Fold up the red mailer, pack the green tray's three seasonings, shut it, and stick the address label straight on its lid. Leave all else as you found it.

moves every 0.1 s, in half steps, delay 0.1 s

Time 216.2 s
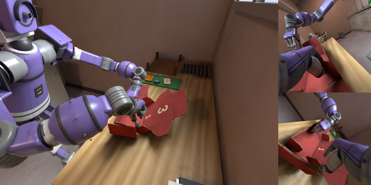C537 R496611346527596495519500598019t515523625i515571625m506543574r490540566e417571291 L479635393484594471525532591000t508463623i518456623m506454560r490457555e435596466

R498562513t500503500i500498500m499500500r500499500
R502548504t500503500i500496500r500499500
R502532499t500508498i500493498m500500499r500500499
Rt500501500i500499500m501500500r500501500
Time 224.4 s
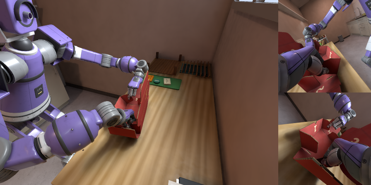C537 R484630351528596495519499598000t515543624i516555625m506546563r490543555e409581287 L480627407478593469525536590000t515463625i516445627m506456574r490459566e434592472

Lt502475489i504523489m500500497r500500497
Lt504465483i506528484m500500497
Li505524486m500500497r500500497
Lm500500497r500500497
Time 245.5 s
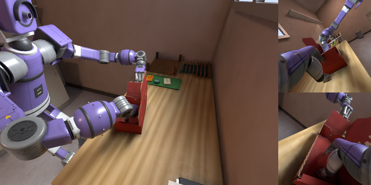C537 R483637370501600501529499596041t515508624i515583625m507543574r490540566e421579301 L493615425497587451506550587031t515485625i515422625m506456574r490460566e428589483

Ri499506500 L495488446498514501500t500502499i500498500
Rt498507500 L497494445500514500500t500501499
L497500445500512500500t500502500i500497500
Rt498508500 L495508446500510500500i500497500
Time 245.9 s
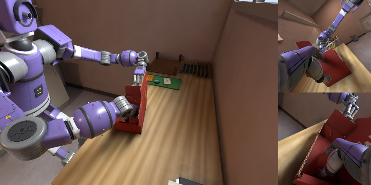C537 R483637370501600501529499596040t515508624i515584625m507543574r490540566e421579301 L491612413492587451515550585032t515486624i515421625m506456574r490460566e432590477

L496522450500506500500i500496500
L497536456t500498500i500499500
Ri499506500 L495546471503502501500t500497500i500502500
L498550483504502500500t500490499i500509499m500500498r500500498e498510492
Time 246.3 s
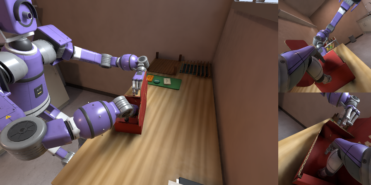C537 R483637370500600501529499596040t515508624i515584625m507543574r490540566e421579301 L489617403490587451518550585033t515487625i515421625m506456574r490460566e434592471

Rt498508500 L501538493504500500500t501482497i502519497m500500497r500500497
Rt498508500i499506500 Lt501478495i502524495m500500497r500500497
Lt500505501i500496501m500500502r500500502
Rt498509500 Lt500509501i499487502m500500502
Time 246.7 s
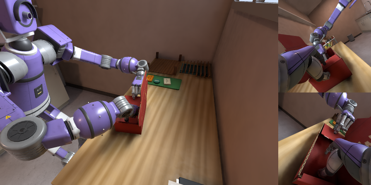C537 R483637370500600501529499596040t515509624i515584625m507543574r490540566e421579301 L488623402490588453518548586014t515475623i516436623m506456571r490460563e434594470

Lt500510502i499483503
Lt500505501i500490501m500500501
Lt499500500i500495500
Lt500498500i500498500
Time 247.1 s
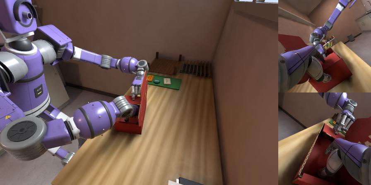C537 R483637370500600501529499596040t515509624i515584625m507543574r490540566e421579301 L488623402490588453519548586032t515485625i515419626m506456574r490460566e434594470

Rt499509500 Li499500500
Lt500499500i499502500
Li500503500
Rt500509500 Li500503500
L504504500503498501500t500498500
L499506498512496498500i500505500
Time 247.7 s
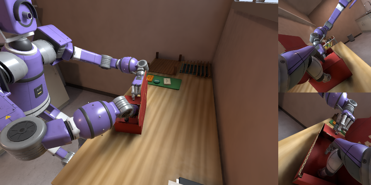C537 R483637370500600501529499596040t515509624i515584625m507543574r490540566e421579301 L488623402490588453519548586030t515483625i514419626m506456574r490460566e434594470

Rt501509500 L495510496523496496500t500496500i500506500
L495510496529494495500
L495508496529496495500t500495500i501507500
Rt501509500 L496510497527498495500t501493498i502509498m500500499r500500499
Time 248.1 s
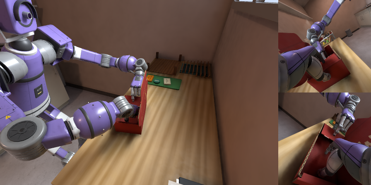C537 R483637369501600501528499596040t515509624i515584625m507543574r490540566e421579301 L487624401494594466516534593026t515480625i514423626m506456574r490460566e434592473

L499510498525498496500m500500498r500500498
L502508499526498497500t501492498i501510498m500500497r500500497
Rt502509500 L503508501521500497500
L503510501
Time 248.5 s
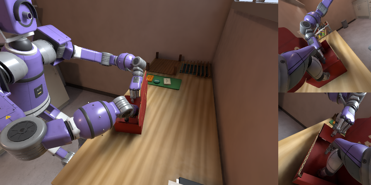C537 R483637369501600501528499596040t516509624i515584625m507543574r490540566e421579301 L487625402498599485516515598019t515476624i515427625m506456572r490459565e435589473

L503512501504500500500m500500499r500500499
Ri499506499 L503514501509500500500i501506500
Rt502509500 L503514501517500498500
Rt503509500 L503514501521500497500
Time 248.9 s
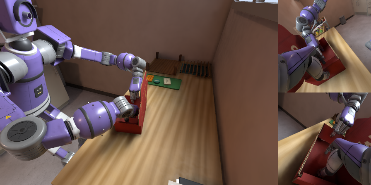C537 R483637369501600501528499596040t516509624i515585625m507543574r490540566e421579301 L487627402499600493516507598015t515474623i515430625m507456571r490459563e436588472

L503512501518500499500t501496500i500505499
Ri499502500 L502508499509500500500t501496500
Li500504499
Ri499501501 L503506501t501495499i501505499
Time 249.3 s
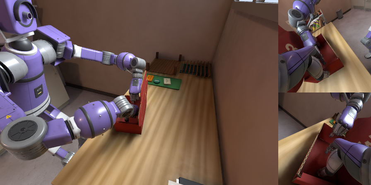C537 R483637369500600500528500596041t516509624i515587625m507543574r490540566e421579301 L487628402501600505516495599012t515472623i515433624m507456571r490459563e438586470

Ri500500501 Lt501493499i501506499m500500499r500500499
Rt503509501 Lt501493499i501507499
Lt501492498i501508499
Rt500507500i500496500 Lt501490497i501509498m500500499r500499499
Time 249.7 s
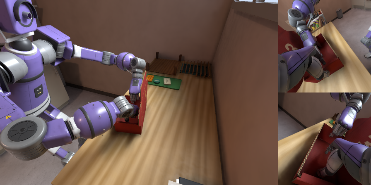C537 R483637370501600500528499596041t516509624i515586625m507543574r490540566e421579301 L487628403501600505515495599010t515470624i515434624m507457570r490459562e438586470

Rt499510499i500491500m500500498r500500498 L503504501498502501500t501488497i501510497
Rt499517498i501485499m500500497r500500497 L504504503488502502500t502488497i502511497
Rt500521498i502482499m500500497 L503504505477500504500t502487497i502511497m500500499r500500499
Rt500519499i502485499m500500497r500500497 L504504507473500505500t502486496i502511497
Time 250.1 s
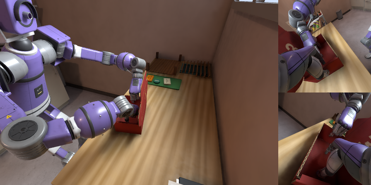C537 R483637370501600501528499596042t516507624i515585625m507543572r490540564e421579301 L487628403501600501516499599006t516468623i516437624m507457569r490459561e437587471

Rt500511500i501491500m500500497r500500497 L504504507472500506500t502486496i501512497m500499499r500500499
Rt500504500i500497500m500500497 L503502505471500505500t502486495i502515495m500499499r500500499e484512513
Rt500499500i500501500m500500497r500500497 L503502505471500505500t502485495i502517494
Rt500498500i500503500r500501498 L503504505471500505500t503484495i503518494m500500499r500500499
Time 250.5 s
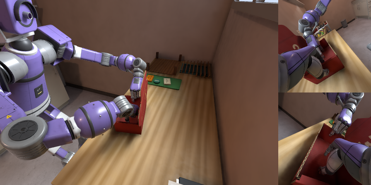C537 R483637370501600500529499596028t516517624i515576625m507543568r490540561e421579301 L487628404497598481516519597003t516465623i516438625m507456567r490459560e434590474

Rt500497501i500504501m500501499 L504502503471500505500t503483495i503519493
Rt500496501i500505501m500500501r500501501 L503502501481500503500t503482494i504520492m500500499r500499499
Rt500495501i500506501m500500503r500500503 Lt503481493i504521491m500500499r500499499
Rm500500504r500500503 Li503523491
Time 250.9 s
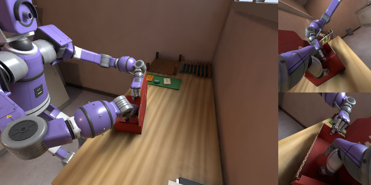C537 R483637370501600501529499596029t516516624i515576625m507544566r490541559e421579301 L487628405495593463515537592002t516464623i516438625m507456566r490458559e431594474

Rr500500503 Lt503480492i503524489m500500499r500500499
Rt499494501i499507501m500500502r500500502
Rm500500502r500499502 Lt504478491i505525489m500499499r500500499
L503502496504500500500t503484494i503519493m500500499
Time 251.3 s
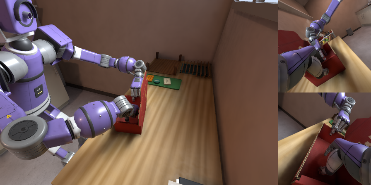C537 R483637370501600501529499596029t516516624i515576625m507544571r490541563e421579301 L487628405495593463515537592002t515464623i515438625m507456565r490458558e431594474

Rr500500501 L501498490528500496500t501495499i501506499m500501500
Rm500500501r500500501 L500496484551500493500t500501500i500499500m500501501r500500501
Ri500508500 L498502480557500492500t500501500i500498500m500500501
L500508484548500492500t501495499i501505499m499500509r500502508
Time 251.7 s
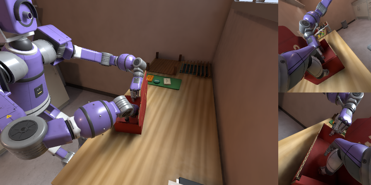C537 R483637370501600501529499596029t515516624i515576625m507544572r490540564e421579301 L487628404498599487516513598005t515468624i515437625m507456565r490458558e434590474

L501508490529500495500t502481495i503519494m499500506r500502505
Lt504468487i505530487m500500501r500500501
Lt504465484i505529486r500500497
Lm500500497r500500497
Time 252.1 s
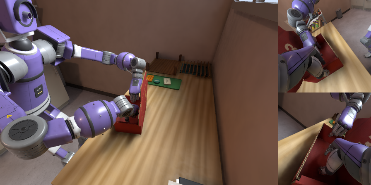C537 R483637370501600500529500596030t515517624i515578625m507544573r490540564e421579302 L487628403501600505516495599005t515468624i516440625m506456570r490459562e438586470

Lm500500497r500500497
L502504499498500501500t504467485m500500497
L504504503488500502500m500500497r500499497
L504504507477500504500
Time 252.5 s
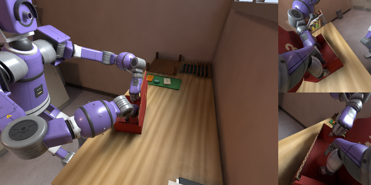C537 R483637370501600500529500596030t516517624i515578625m507544573r490540564e421579302 L487628403501600504516496599004t515468624i517440625m507456566r490459558e438586470

L504504507472500504500t504466484m500499498r500499498
L504504507472500506500
L503504505472500506500t504468485m500499498r500499499
L503502505471500505500e485514510
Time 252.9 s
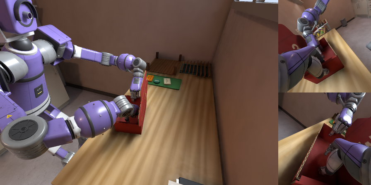C537 R483637370501600500529500596030t516517624i515578625m507544573r490540564e421579302 L487628404497599484515516597002t515464623i517440625m507455564r490458556e435589473

L504502503469500506500t504471487i504529486
L503502501471500505500
L501500497480500502500
hold
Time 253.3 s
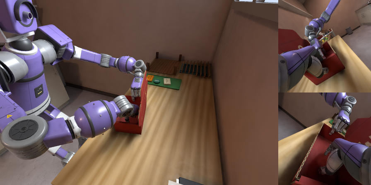C537 R483637370501600500529500596030t516516624i516578625m507544573r490540564e421579302 L487629405495593465514536592000t516461622i517443624m507455563r490457556e431593475

hold
L501502493513502500500t504477489i504524488
L501506490528502496500t504480491i503520490
L501512490531500494500t503483493i503518492
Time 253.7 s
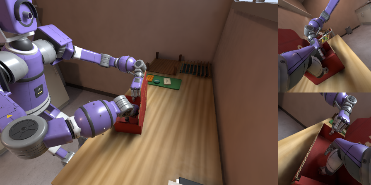C537 R483637370501600500529500596030t516516624i516578625m507544573r490540564e421579302 L487629405495595470515530594000t516461622i516443624m507455562r490457556e432593475

L501518490529500495500t503485494i503516493
L501524493t503486495i503514494
L502530495507500501500t503487496i502513495
L501532497t501488496i502513495
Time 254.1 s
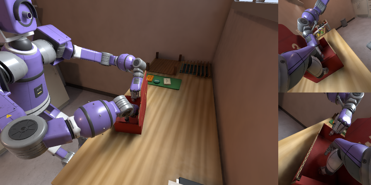C537 R483637370501600500529500596030t515517624i515578625m507544573r490540564e421579302 L487629405499599485516515598000t516461622i517443624m507455562r490457556e434589474

L501536497
Li501512495
Lt500488496
Li501511496
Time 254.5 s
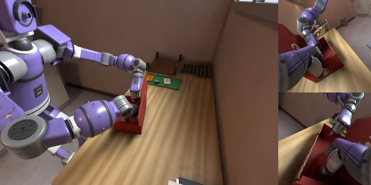C537 R483637370501600500529500596030t515517624i515579625m507544573r490540564e421579302 L487630404499599486516514598000t516463623i516444623m507455561r490457556e434590474

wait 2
L502516499t500494498i501505498m500500501
L502502499t501500500i500501500
L501494497t500501500i500499500
L502488499t501501500i500499500
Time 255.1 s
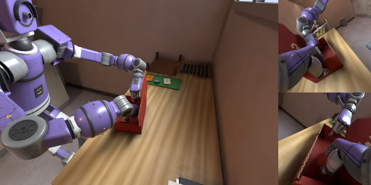C537 R483637370501600500529500596030t515516624i516579625m507544573r490540564e421579302 L487629404498599487516513598001t516464623i516443624m507454561r490457556e434589473

L504480498t501501500i500498500
L504472498t501502500i500497500
L498454501t499511501i499489501m500500502r500502504e504478511
L498438508500496500500t499519500i499483501m500502507r500501505e503470519
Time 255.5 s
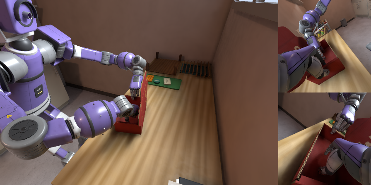C537 R483637370501600500529500596030t515516624i516579625m507544573r490540564e421579302 L487624404498599486516514598005t516468623i516440624m507454561r490457556e435588474

L515438535500482500500t499521501i499479501m500503508r500500506e493468533
L534448563498466501500i500485500m500501508r500501506
L546458584498456501500i500491500m500500506
L552466590501454502500t500503500r500501503
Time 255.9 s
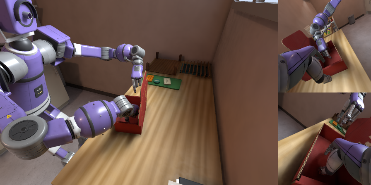C537 R483637370501600500529500596030t515516624i516579625m507544573r490540564e422579302 L491611414501599486498514599036t515489624i515418625m507457571r490459564e433582481

L558472585501454502500m500500503
L564476572500458500500r500500501
L574486530500472500500
L574498480500488500500
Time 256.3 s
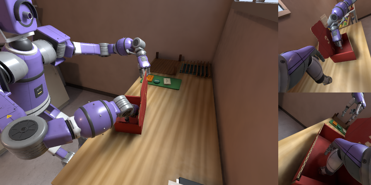C537 R483637370501600500529500596030t515516624i516579625m507544573r490540564e422579301 L503604431505599487467514593039t515491624i515416625m507457574r490460566e430577487

L545504448
L507502442e516498480
L484502463
L478502489
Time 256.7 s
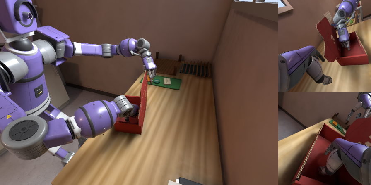C537 R483637370501600500529500596030t516516624i516579625m507544573r490540564e422579302 L509604421505599487464514592039t515491624i515416625m507457574r490460566e436576479

L471506502497492499500
L463504504495484498500
L453506501494480497500
L450508496494476497500
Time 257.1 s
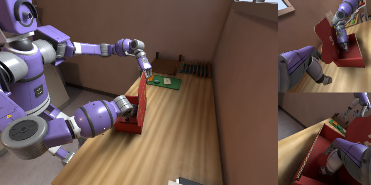C537 R483637370500600500529500596030t516516624i516579625m507544573r490540564e422579302 L502604422507599485457517589039t515491624i515416625m507457574r490460566e431577486

L448508485492474498500
L450508475491472496500
L452506462492470493500i501500501
L458506452492468493500
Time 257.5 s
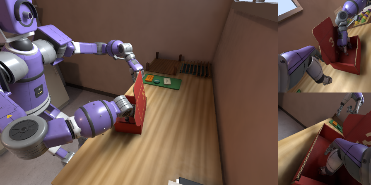C537 R483637370500600500529500596030t516516624i516579625m507544573r490540564e422579302 L491606418515597482440523577039t515491624i514416625m507457574r490460566e420577496

L469502444492468493500
L483500439492468493500
L495500437492470490500
L506500440492470490500
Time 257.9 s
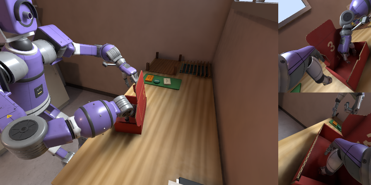C537 R483637370501600500529500596030t515516624i516579625m507544573r490540564e422579302 L485606407525595481425531559039t515491624i514416626m507457574r490460566e419581495

L512504443493470492500i501499499
L521504450496472493500
L527504458498480492500i501498499e531532444
L533506464498488492500i501497500
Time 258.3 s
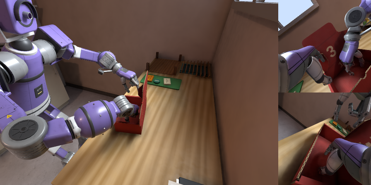C537 R483637370501600500529500596030t515516624i516579625m507544573r490540564e422579302 L488606395534592483417538541039t515491624i515417625m507457574r490460566e425592483

L534506475499494494500
L530506484
L524506489499500498500i500497500
L517504493
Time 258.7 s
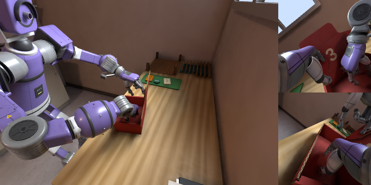C537 R483637370501600500529500596030t515516624i516579625m507544573r490540564e422579301 L494606391538591483417542537039t515491624i516416625m507457574r490460566e429595476

hold
L506502499
hold
Li499497500
hold
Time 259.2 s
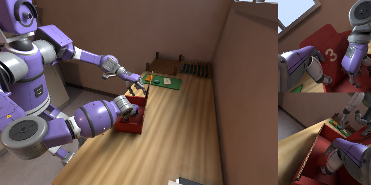C537 R483637370501600500529500596030t515516624i516579625m507544573r490540564e422579301 L495607390539591483417542537039t515491624i515416625m507457574r490460566e429596475

hold
L481500506502500504500
L458498514504502507500
L447496515504508507500i500499501
L451498511504512507500
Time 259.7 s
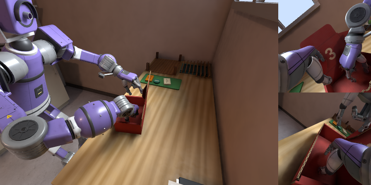C537 R483637370501600500529500596030t515516624i516579625m507544573r490540564e422579302 L488606392536592484417540539040t515491624i515414625m507457574r490460566e428595477

L471500505
R496524493 Li500501500
R494498494 Li500502499
R494464494500498500500e500476487
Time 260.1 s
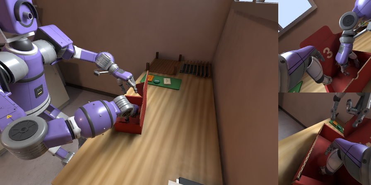C537 R483637370500600500529500596031t515516624i515580625m507544573r490540564e421579301 L483605393533593483418537543040t515491624i515414626m507457574r490460566e426594481

R498422496502496499500r500500501e507456487 L502500499500502500500
R498400496502494499500t500498500i500501500m500500502r500500502
R498402483502498499500
R500412463503504501500 L500502500
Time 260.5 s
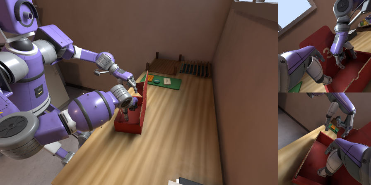C537 R482621369501600500526499597039t515510625i515584625m507544574r490540566e422572298 L483605393533593483418537543039t515491624i515416625m507457574r490460566e426593481

R501444436504514500500
R503470409505522497500e454486441 L501504497502502504500
R504482395507526496500e442490436 L504514486511518512500
R505484397510526497500e445494446 L506526474520536523500
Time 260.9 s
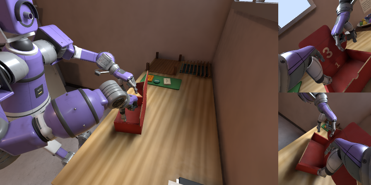C537 R483609353503600504537496593039t515510625i515584625m507544574r490540566e415566289 L483606393531594484418535546039t515491624i515416625m507457574r490460566e426593481

R506484394510528497500 L511534469523546530500
R505486397508526498500 L508540468523546530500
R513484402507526496500 L506554474520538523500
R526486413505524497500 L503572480516530516500
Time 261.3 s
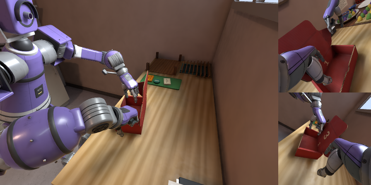C537 R484606330507599510555488583039t515510625i515584625m507544574r490540566e403565278 L484615387507600495433508574039t515491624i515416625m507457574r490460566e435588475

R549494457504514498500 L501580490508516510500
R567500502e552496538 L501582497e490524494
R549502539 L501570502500500500500
R519500551 L501554502
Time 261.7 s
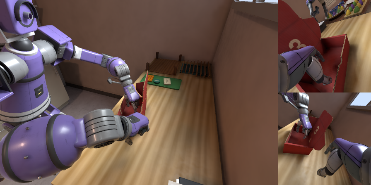C537 R495604324509599512562486577040t515510625i515584625m507544574r490540566e406565279 L484632385500600500441500581039t515491624i515416625m507457574r490460566e435592470

R503498535 L497538499
R500500512 L500526500
L501524502
L499530503
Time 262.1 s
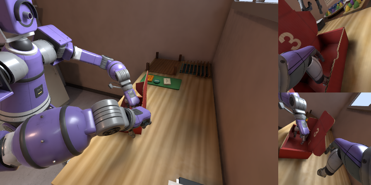C537 R496604330509599511562486577040t515510625i515584625m507544574r490540566e409565282 L484637384501600500441501581041t515493624i515416625m507457574r490460566e434594469

Lt500497500
Lt500496501
Li500498501
Lt500495501
R502502499 Lt500494501
R492500502 Li500497500
R481502503500502500500 L497532504t500494500
